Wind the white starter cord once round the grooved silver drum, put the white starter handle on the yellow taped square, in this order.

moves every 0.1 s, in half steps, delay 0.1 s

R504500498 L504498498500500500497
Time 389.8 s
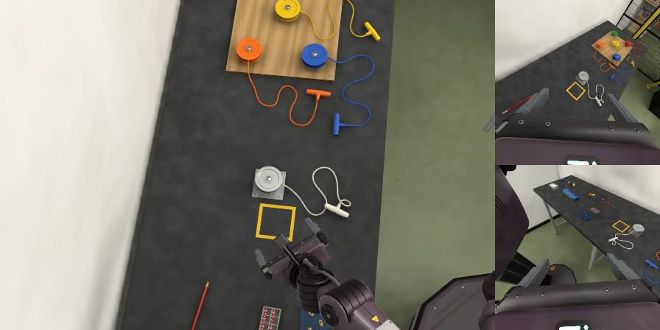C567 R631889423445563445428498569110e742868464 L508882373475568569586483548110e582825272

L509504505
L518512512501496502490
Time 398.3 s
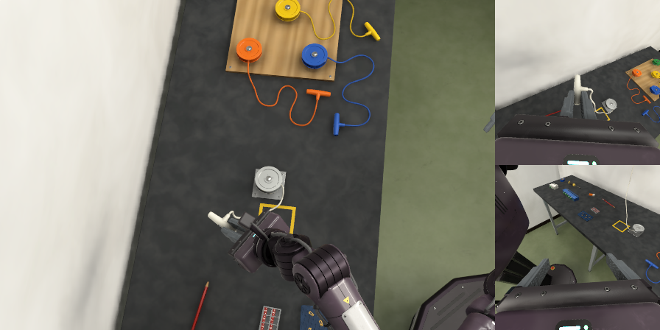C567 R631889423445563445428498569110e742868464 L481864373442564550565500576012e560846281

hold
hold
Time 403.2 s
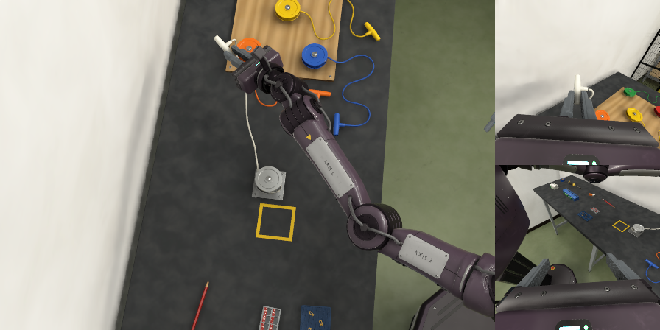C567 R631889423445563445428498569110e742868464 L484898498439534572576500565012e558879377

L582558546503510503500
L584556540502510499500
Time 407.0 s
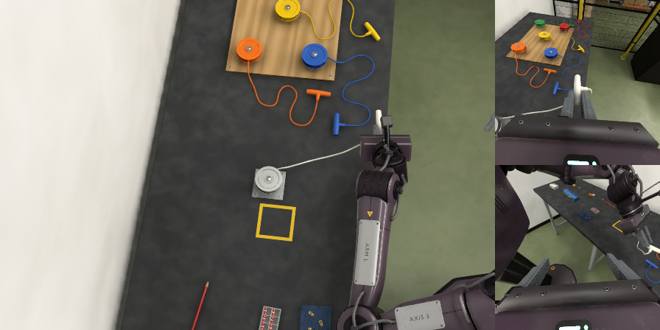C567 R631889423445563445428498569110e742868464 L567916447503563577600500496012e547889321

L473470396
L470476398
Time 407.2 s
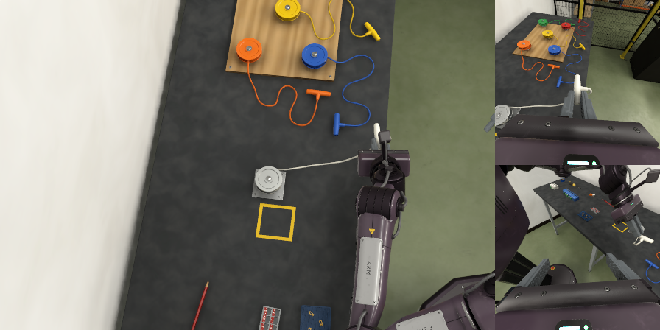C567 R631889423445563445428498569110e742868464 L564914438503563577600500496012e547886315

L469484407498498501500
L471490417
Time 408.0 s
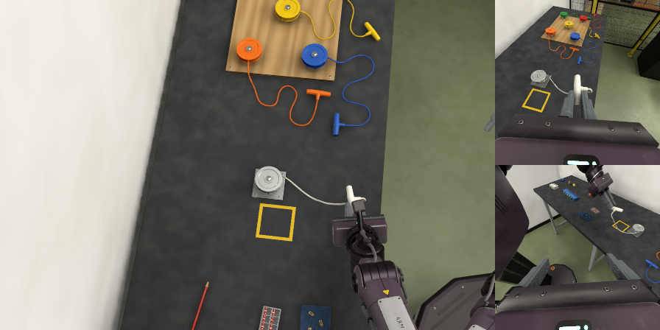C567 R631889423445563445428498569110e742868464 L545911398495564576600500507012e566829282

L429504424500464500500
L433504433501462502500
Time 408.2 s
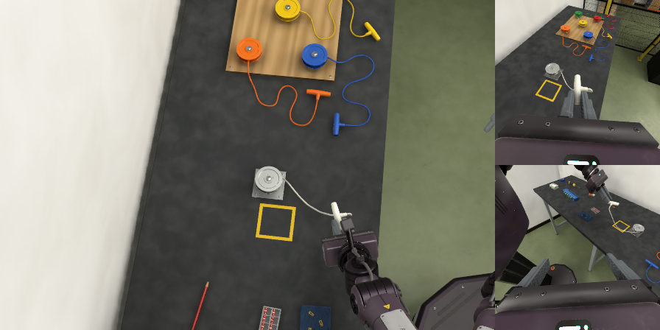C567 R631889423445563445428498569110e742868464 L535911387483564575597499523012e574822279

L436508440499464503500
L436516447500464500500
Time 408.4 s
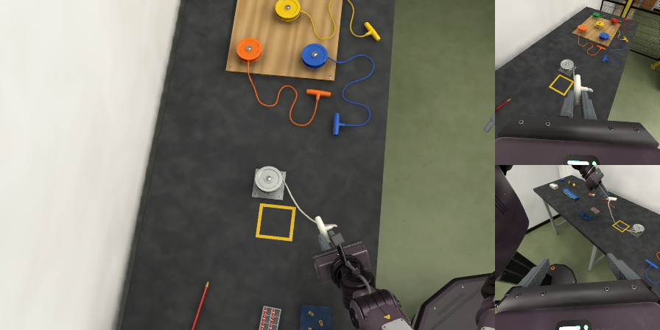C567 R631889423445563445428498569110e742868464 L528912380472564572593500536012e577820279

L431524451500462500500
L423532452500462500500
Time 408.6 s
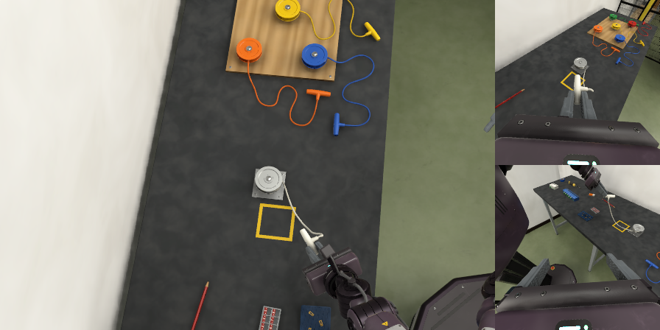C567 R631889423445563445428498569110e742868464 L522914376465564568589500546012e577820279

L418542454500464500500
L412548461498466501500
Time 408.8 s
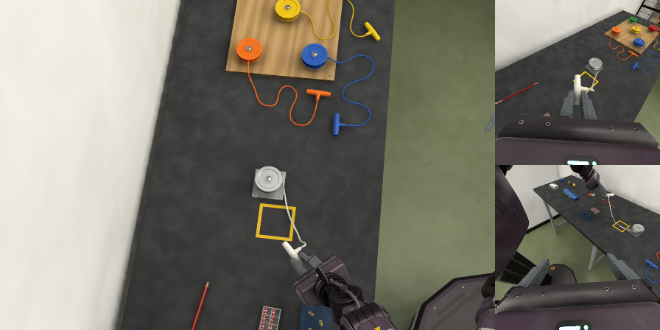C567 R631889423445563445428498569110e742868464 L511920370454564561580499560012e573824279

L407550470499468503500
L404550478501472502500
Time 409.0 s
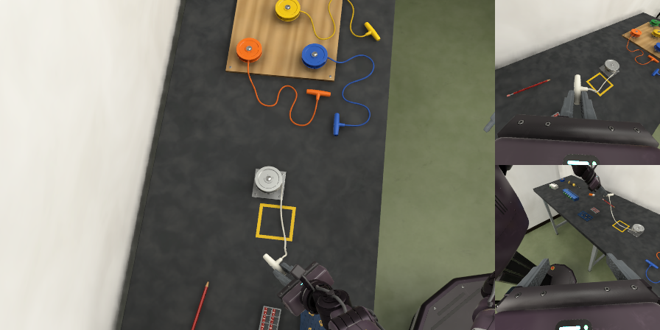C567 R631889423445563445428498569110e742868464 L503924367448564556574500568012e570826280

L405552486500474500500
L409556491501478502500
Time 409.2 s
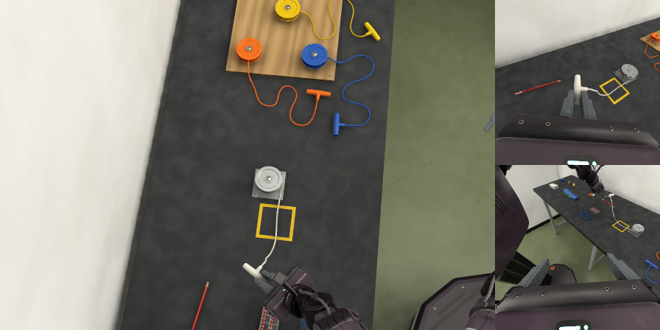C567 R631889423445563445428498569110e742868464 L489931365442564550565500576012e562837282

L412558498501480502500
L411554510502482504500
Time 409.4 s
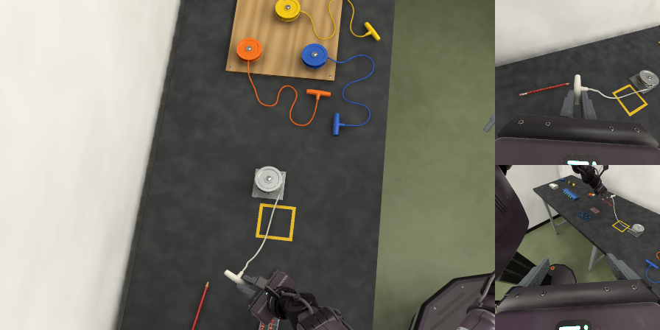C567 R631889423445563445428498569110e742868464 L479938364438564545559500581012e557845285

L409546526502484506500
L409534543502486506500
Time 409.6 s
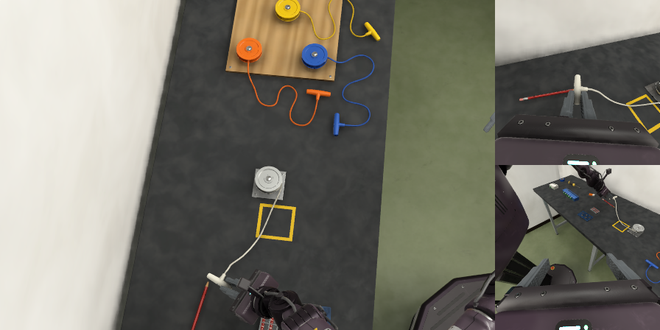C567 R631889423445563445428498569110e742868464 L471943365435563543555500584012e555850286

L419522554502488506500
L432512555502492506500
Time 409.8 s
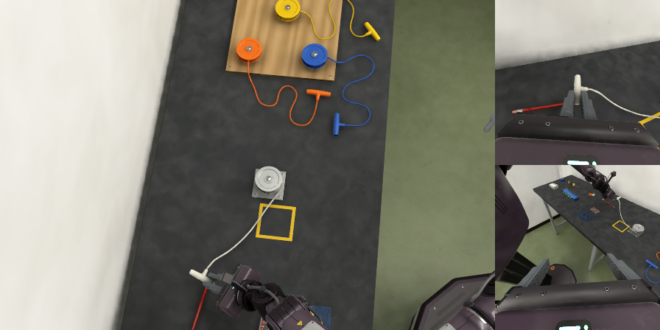C567 R631889423445563445428498569110e742868464 L459947372431561539549500587012e550866294

L447506549502496504500
L464500537502498504500
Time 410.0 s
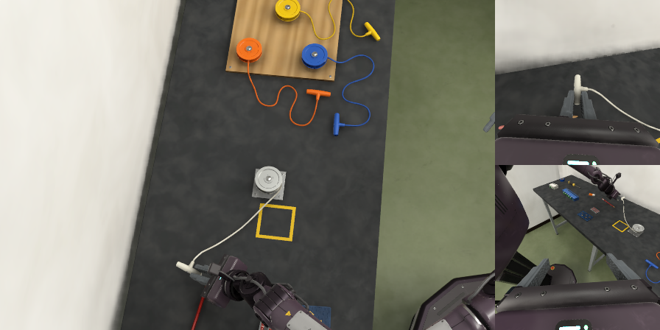C567 R631889423445563445428498569110e742868464 L452949377430560538548500588012e548873300

L482496525
L496494510
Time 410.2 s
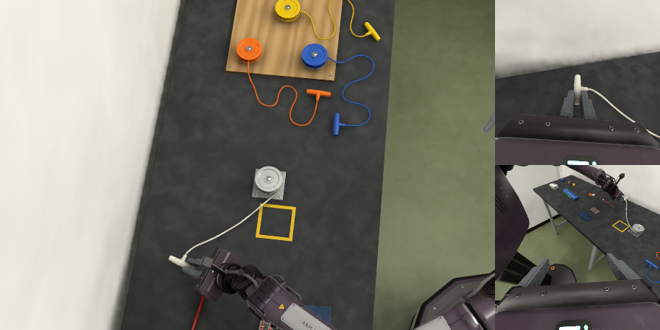C567 R631889423445563445428498569110e742868464 L450949380429559538547500588012e547875303

L501494502
L503496501500500500500
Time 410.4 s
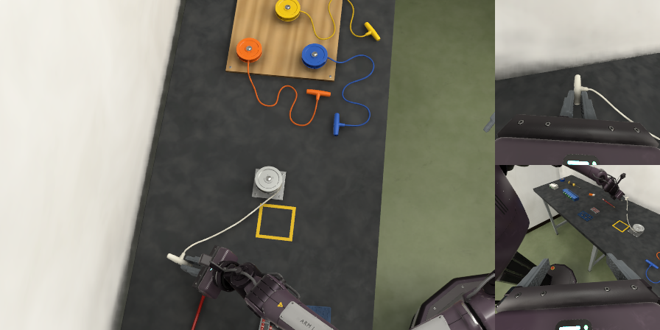C567 R631889423445563445428498569110e742868464 L449949380429559538547500588012e547875303

hold
hold
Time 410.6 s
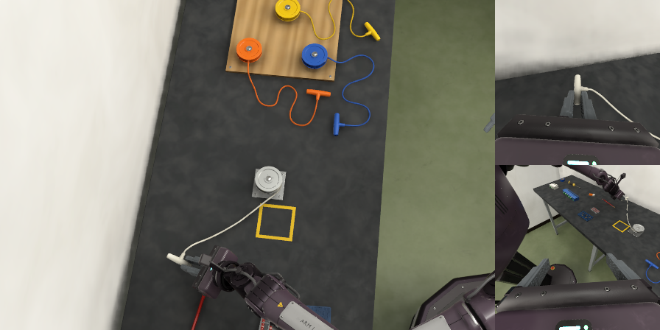C567 R631889423445563445428498569110e742868464 L449949381429559538547500588012e547876304

hold
hold
L506496500
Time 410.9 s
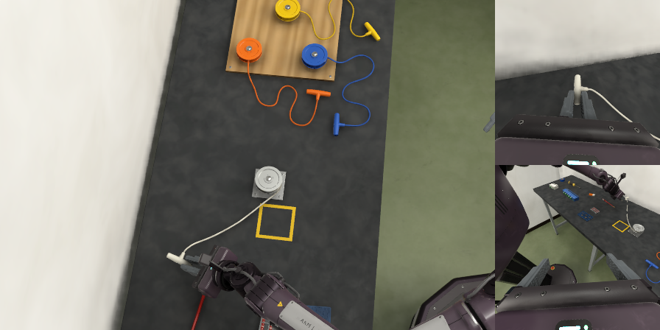C567 R631889423445563445428498569110e742868464 L449949381429559538547500588012e547876304

hold
hold
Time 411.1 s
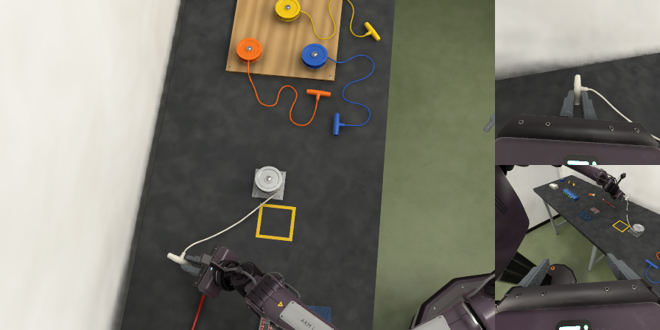C567 R631889423445563445428498569110e742868464 L450948381429559538547500588012e547875303

hold
L518496497500504500500
L538492493500508500500
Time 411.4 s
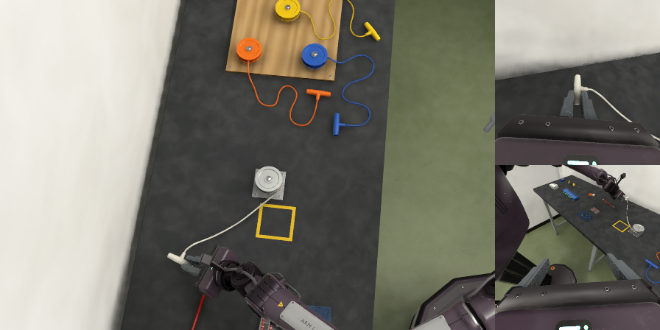C567 R631889423445563445428498569110e742868464 L450948381429559539548500588012e547875302

L563488489499512498500
L584486493497518499500
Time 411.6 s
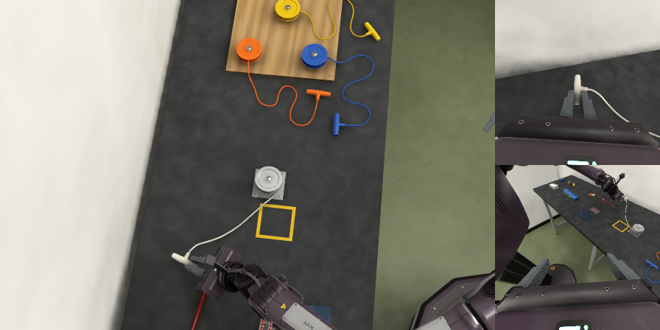C567 R631889423445563445428498569110e742868464 L455948380431559541551500586012e549870298

L600488505497522499500
L608494519498524496500
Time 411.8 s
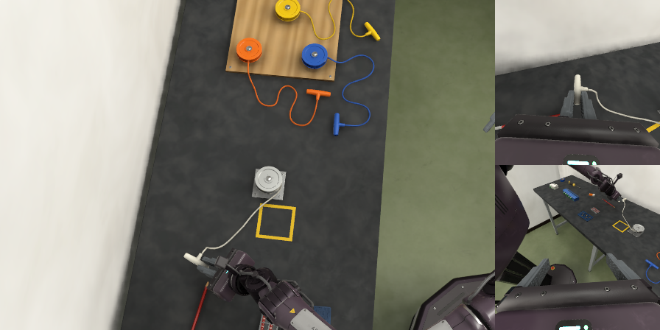C567 R631889423445563445428498569110e742868464 L462947379433560544555501583012e549867295

L609502536498526496500
L604508550497526497500
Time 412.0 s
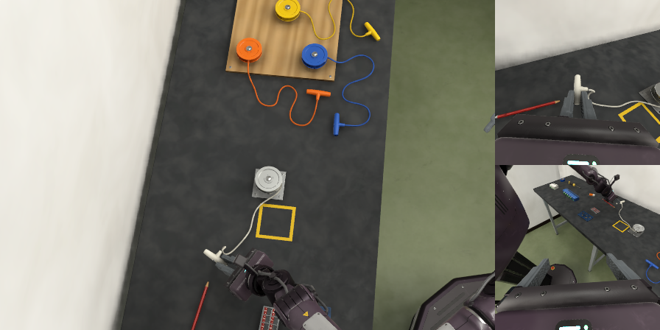C567 R631889423445563445428498569110e742868464 L477946382439561551564500577012e551861291

L597516559497526499500
L589524567499524498500
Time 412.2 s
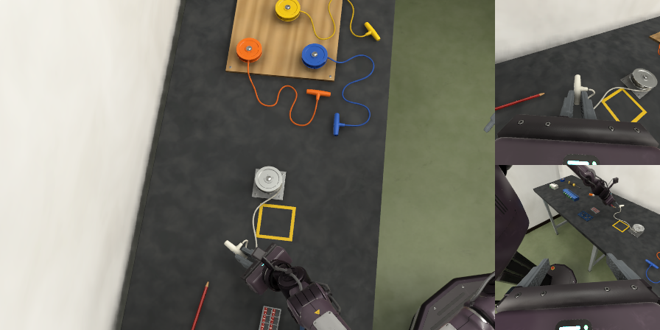C567 R631889423445563445428498569110e742868464 L488948388445562555572501570012e551862291

L575532570498524496500
L561536567498522496500
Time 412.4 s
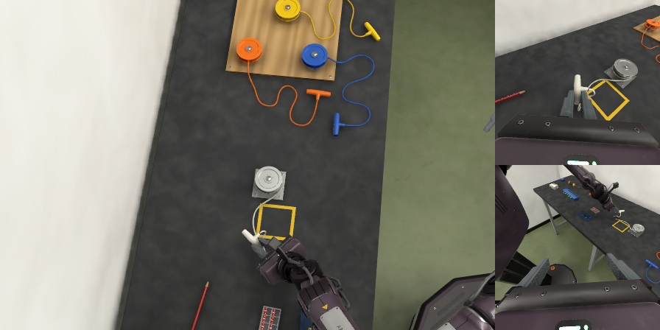C567 R631889423445563445428498569110e742868464 L497951396451563560578500563012e550866294

L542538554499514498500
L526536537500508500500e493538529
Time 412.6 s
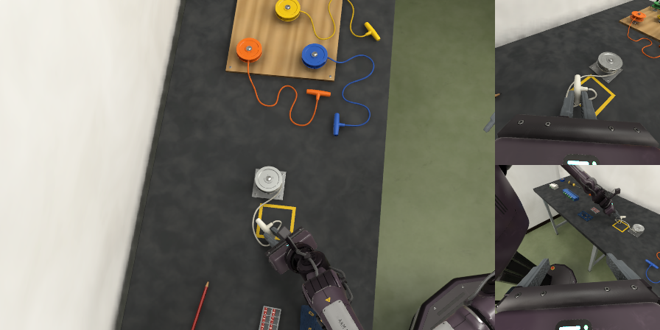C567 R631889423445563445428498569110e742868464 L503955403456564563582500557012e550872297

L516530522
L507522510500500500520
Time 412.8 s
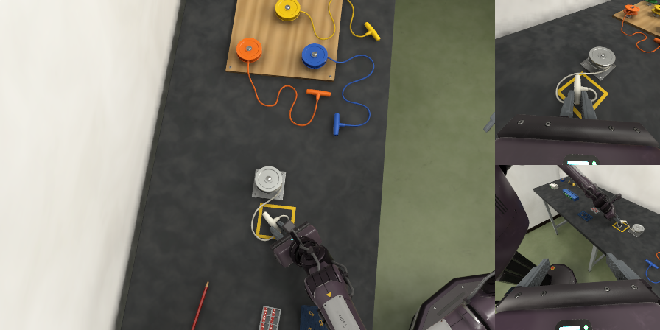C567 R631889423445563445428498569110e742868464 L505960407458564564584500555012e549874299

L505514502500500500500
hold
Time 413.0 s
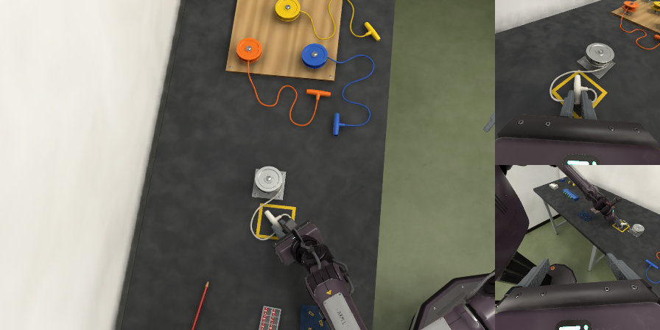C567 R631889423445563445428498569110e742868464 L505962407458564564583500555012e549875300

hold
L502500499
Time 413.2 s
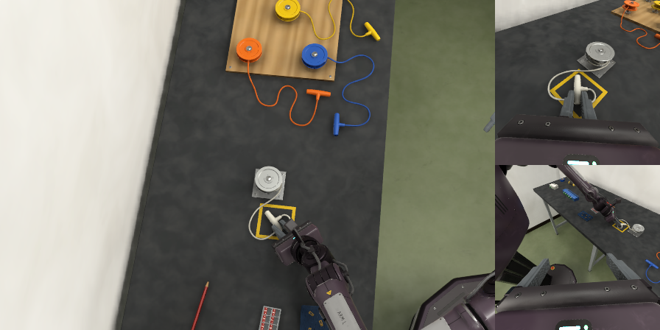C567 R631889423445563445428498569110e742868464 L505962408458564564584500555018e549876300

hold
hold
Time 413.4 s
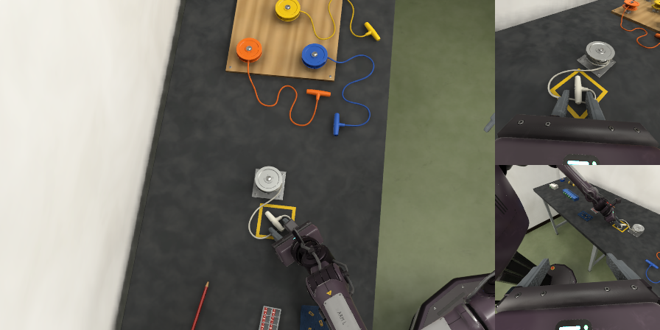C567 R631889423445563445428498569110e742868464 L505962408458564564584500555032e549876300

hold
hold
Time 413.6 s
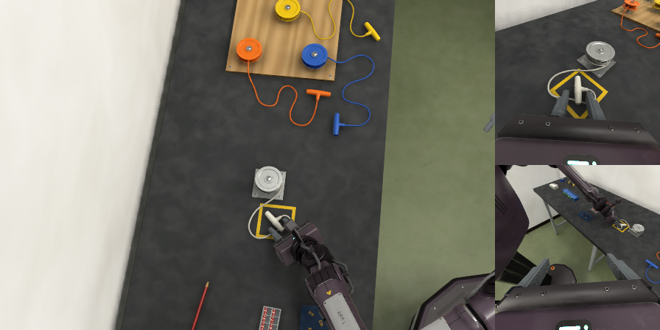C567 R631889423445563445428498569110e742868464 L505962408458564564584500555032e549876300

L505482496
L507466491500500500504
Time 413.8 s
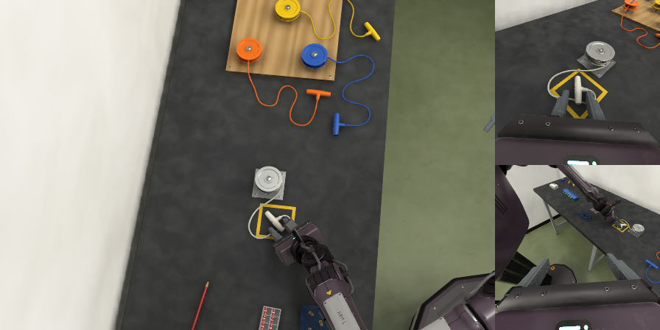C567 R631889423445563445428498569110e742868464 L505962407458564564584500555032e549875299

L514448481
L522434469500500500513
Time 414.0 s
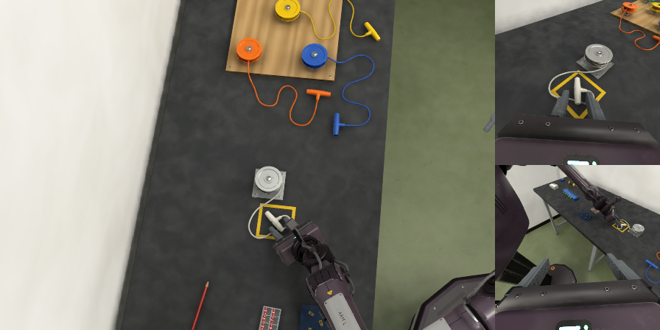C567 R631889423445563445428498569110e742868464 L506958406458564564584500555032e549871297

L530426453
L539426442500500500515
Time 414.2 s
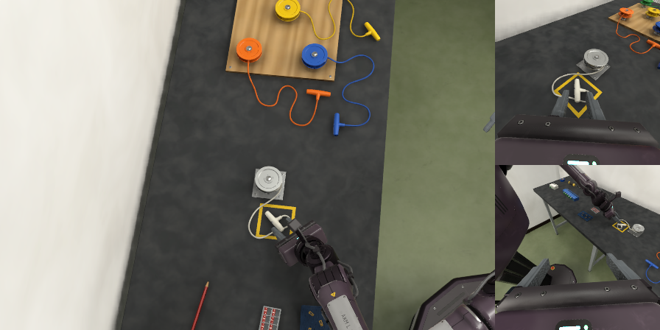C567 R631889423445563445428498569110e742868464 L508950402458564564583500555044e551862292

L542436441
L541448443500500500503
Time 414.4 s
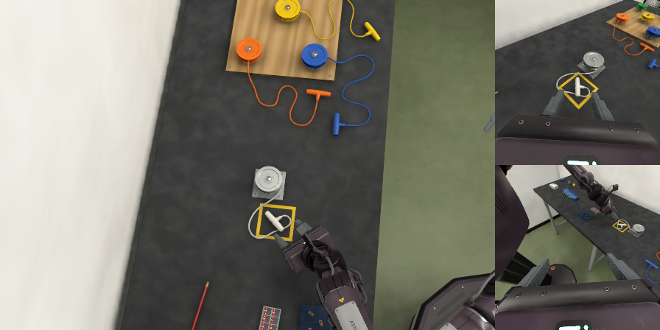C567 R631889423445563445428498569110e742868464 L513942396458564564583500555053e554852287

L531462454
L522476469
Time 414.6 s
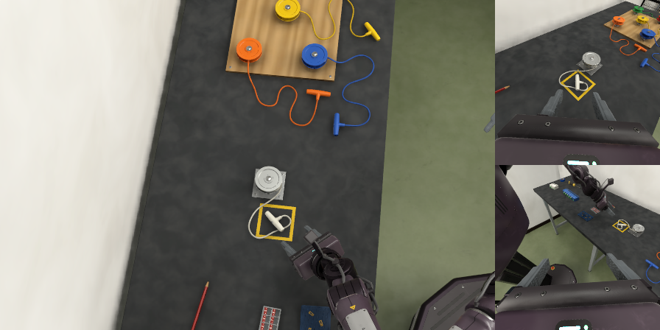C567 R631889423445563445428498569110e742868464 L517937390458564564583500555056e557844285

L513488484
hold
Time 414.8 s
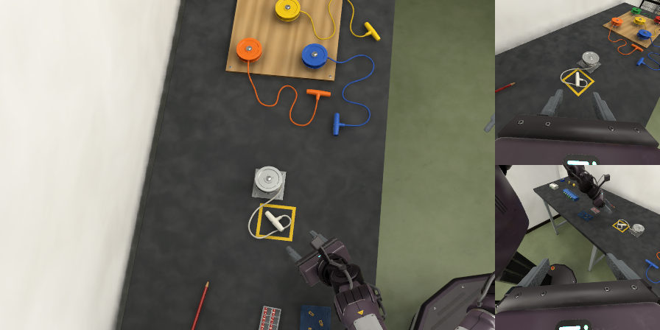C567 R631889423445563445428498569110e742868464 L518935387458564564583500555056e558842284

hold
hold
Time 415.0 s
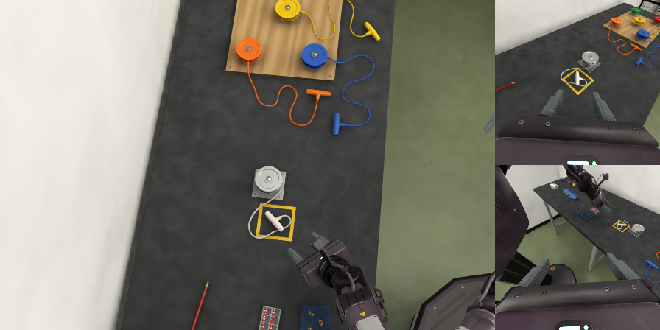C567 R631889423445563445428498569110e742868464 L519935387458564564583500555056e559841284

hold
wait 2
L501500497
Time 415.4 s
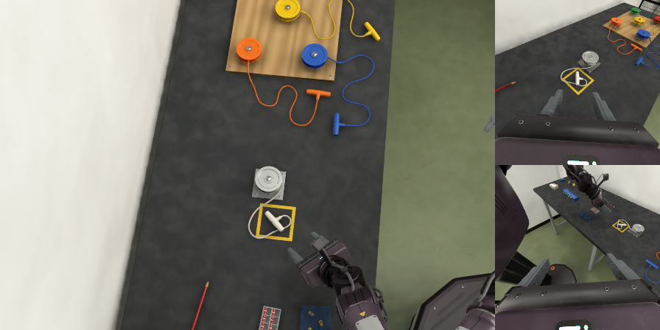C567 R631889423445563445428498569110e742868464 L519935387458564564583500555056e559841284

hold
hold
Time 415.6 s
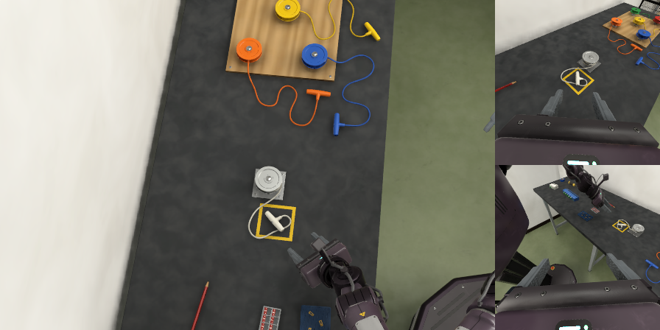C567 R631889423445563445428498569110e742868464 L519935387458564564583500555056e559841284

hold
hold
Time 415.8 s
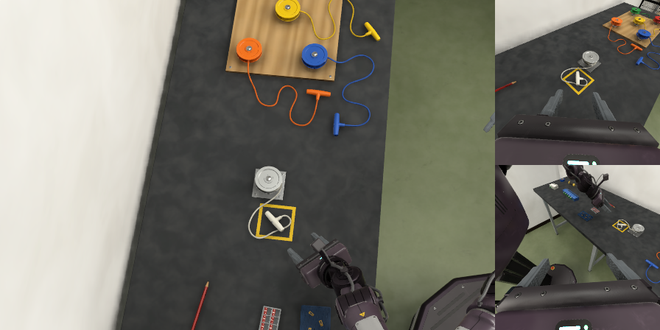C567 R631889423445563445428498569110e742868464 L519935386458564564583500555056e559841284

hold
hold
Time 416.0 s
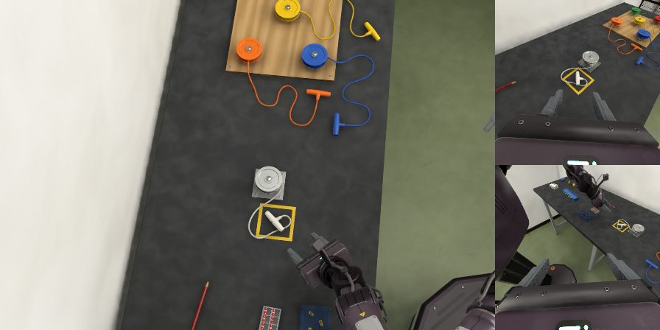C567 R631889423445563445428498569110e742868464 L519935387458564564583500555056e559841284

hold
hold
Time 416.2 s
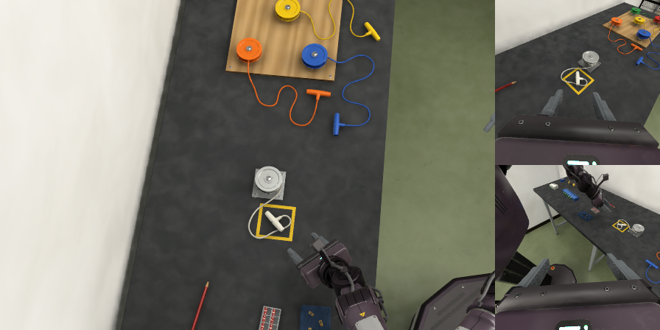C567 R631889423445563445428498569110e742868464 L519935387458564564583500555056e559841284

hold
hold
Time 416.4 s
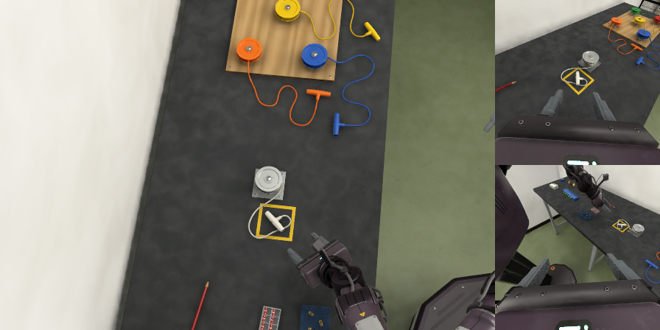C567 R631889423445563445428498569110e742868464 L519935387458564564583500555056e559841284

done
